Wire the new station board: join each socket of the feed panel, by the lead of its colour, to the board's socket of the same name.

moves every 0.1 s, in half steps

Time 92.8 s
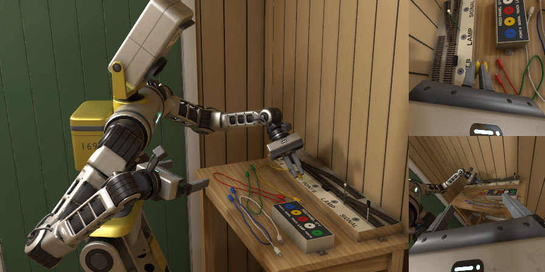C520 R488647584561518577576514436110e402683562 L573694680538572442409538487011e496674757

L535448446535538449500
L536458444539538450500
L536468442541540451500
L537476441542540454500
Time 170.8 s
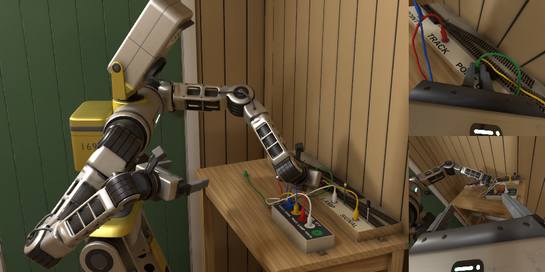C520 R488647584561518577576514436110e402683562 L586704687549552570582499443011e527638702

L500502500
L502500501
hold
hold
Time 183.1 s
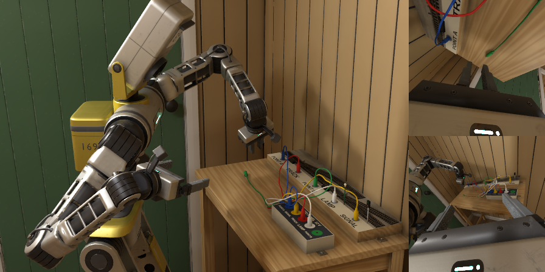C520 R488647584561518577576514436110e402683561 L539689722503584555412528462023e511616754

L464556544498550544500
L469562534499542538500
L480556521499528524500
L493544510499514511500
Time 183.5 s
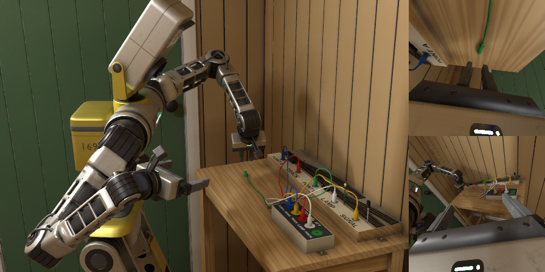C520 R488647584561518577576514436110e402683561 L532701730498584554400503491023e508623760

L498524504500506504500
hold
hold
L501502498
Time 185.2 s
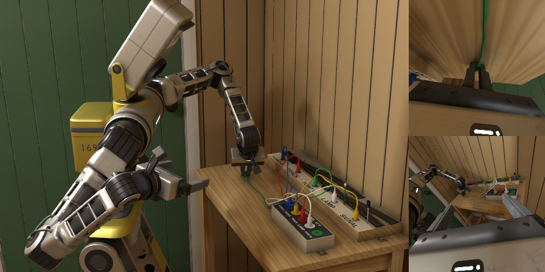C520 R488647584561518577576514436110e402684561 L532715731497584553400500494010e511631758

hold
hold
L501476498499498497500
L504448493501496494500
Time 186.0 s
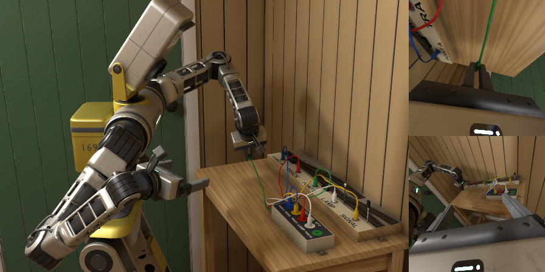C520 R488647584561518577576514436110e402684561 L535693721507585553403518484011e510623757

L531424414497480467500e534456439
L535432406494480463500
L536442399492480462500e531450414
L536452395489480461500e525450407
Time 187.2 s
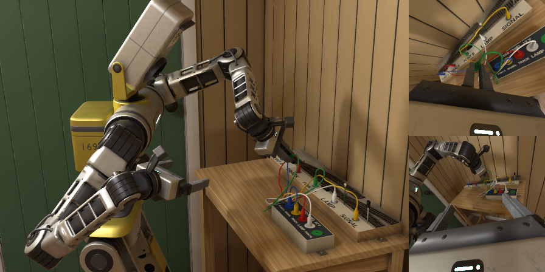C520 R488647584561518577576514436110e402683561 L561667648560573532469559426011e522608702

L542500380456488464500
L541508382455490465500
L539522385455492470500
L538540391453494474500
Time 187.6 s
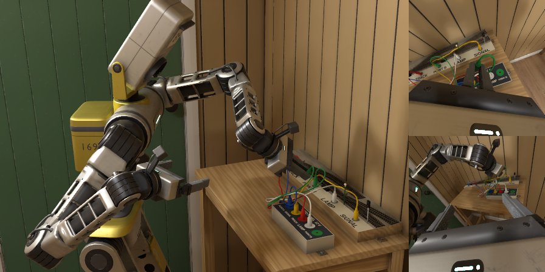C520 R488647584561518577576514436110e402683561 L569670622575564514487535407011e521616686

L531568413453496478500
L520588439455498482500
L513592466463498485500
L507586486471500490500
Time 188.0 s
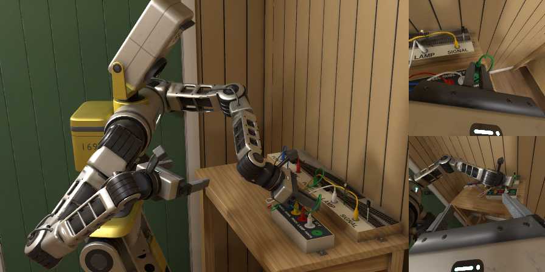C520 R488647584561518577576514436110e402683561 L573688610583556498493507400011e520631679

L503570495482502495500
L500552500490500497500
L499528502
L500510500
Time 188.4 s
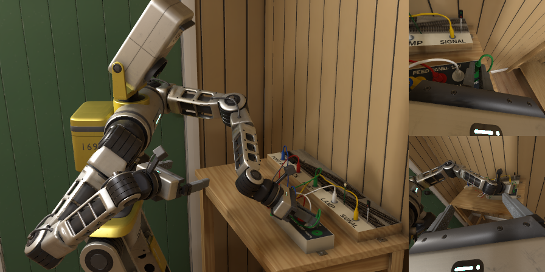C520 R488647584561518577576514436110e402683561 L573698610584554494493500400011e520638679

hold
hold
L499506502
L499514502
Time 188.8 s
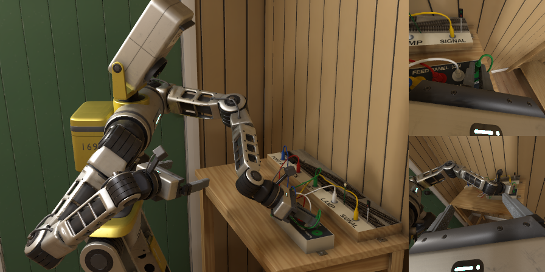C520 R488647584561518577576514436110e402683561 L573698610584554494493500400011e520639679

L500518500
L498516499
L496516500
L495516502
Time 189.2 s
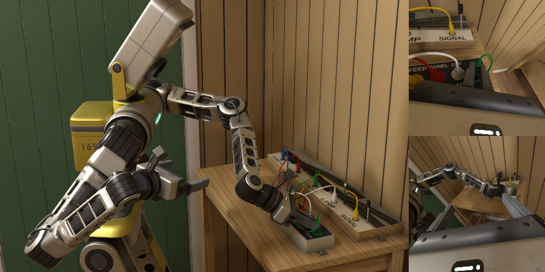C520 R488647584561518577576514436110e402683561 L573701610584553494493500400011e520641678

L495522502
L492530503
L489536503
L488536505
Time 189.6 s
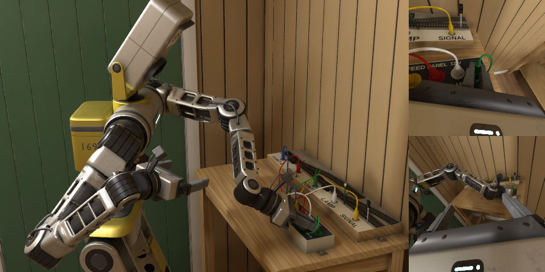C520 R488647584561518577576513436110e402683561 L573702610586550493493499400012e520642677

L489536503
L489532503
L492520503
L496512503
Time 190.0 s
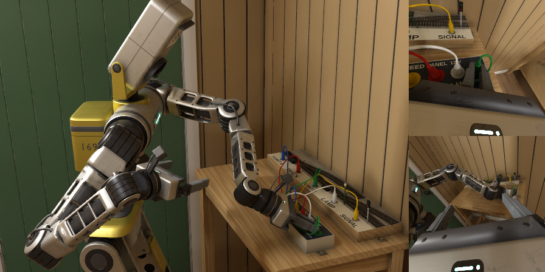C520 R488647584561518577576514436110e402683562 L573703610586550493493500400012e519643677

L499504502
L502496501
L502494501
hold
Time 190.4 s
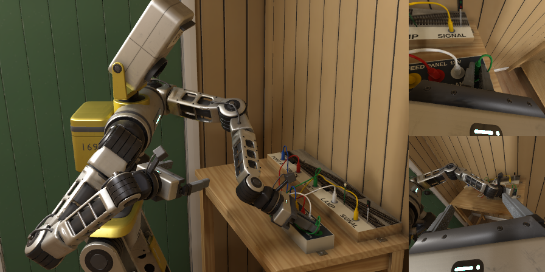C520 R488647584561518577576514436110e402683561 L573703610584555494493500400012e520642678

hold
L500500500500500500500
hold
hold
hold
L500500500500500500511
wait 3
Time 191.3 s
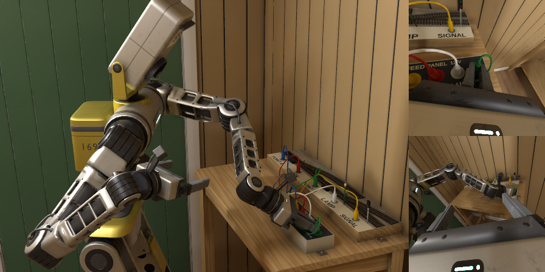C520 R488647584561518577576514436110e402683561 L573703610583555494493500400012e520642678

hold
hold
hold
hold
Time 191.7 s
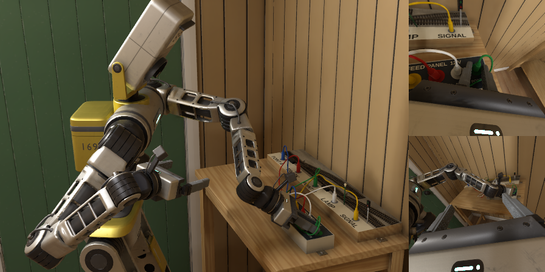C520 R488647584561518577576514436110e402683561 L573703610583555494493500400023e520642678

L493494501
L478476504501500498500
L467454512500500500500
L461434523500504504500
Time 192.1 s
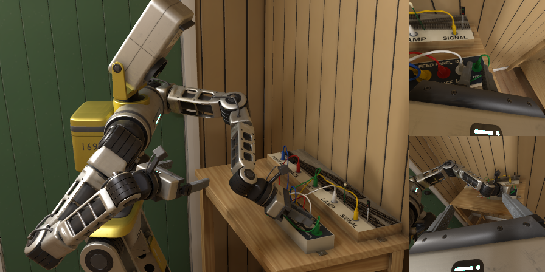C520 R488647584561518577576514436110e402683561 L568696612583555493492500400023e521638680

L460424538502506510500
L461420559502510514500
L460422574502512519500
L460428587503512520500e507432609
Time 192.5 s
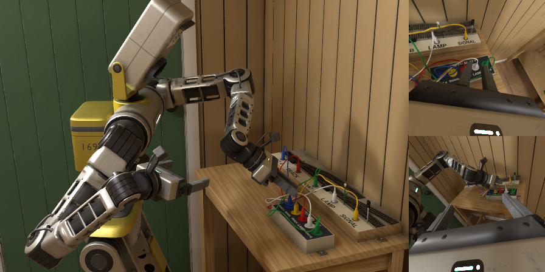C520 R488647584561518577576514436110e402683561 L559678625576564487484500401023e526623697

L460440592504514518500e497442611
L462452586505514516500e491458605
L467464577503512515500e485470598
L472476564503510513500
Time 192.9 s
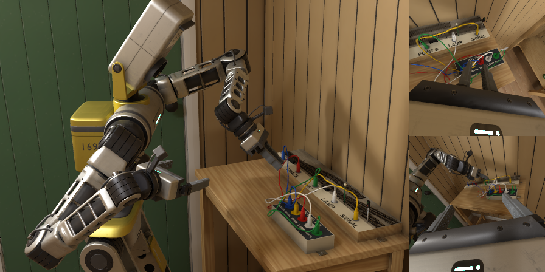C520 R488647584561518577576514436110e402683561 L551669643566572482474500403023e524613721

L478484552503508508500
L486488536502506505500
L492494520
L495498509501500503500
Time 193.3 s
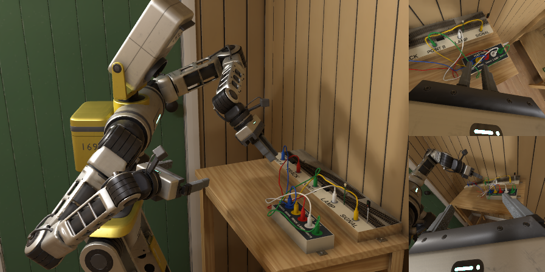C520 R488647584561518577576514436110e402683561 L548666650563575480470500404023e521612731

hold
hold
hold
hold
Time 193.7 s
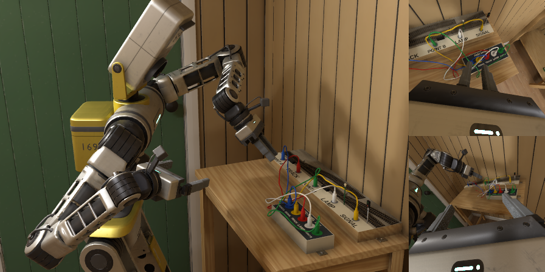C520 R488647584561518577576514436110e402683561 L548666650563575480471500404023e521612731

hold
hold
hold
hold
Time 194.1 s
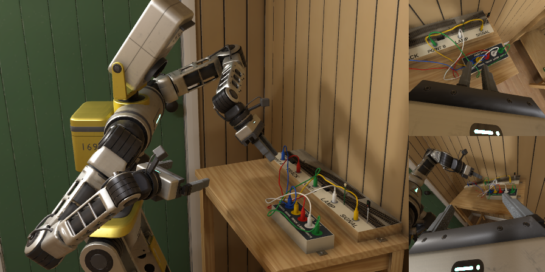C520 R488647584561518577576514436110e402683561 L548666650563575480471500404023e521612731

done
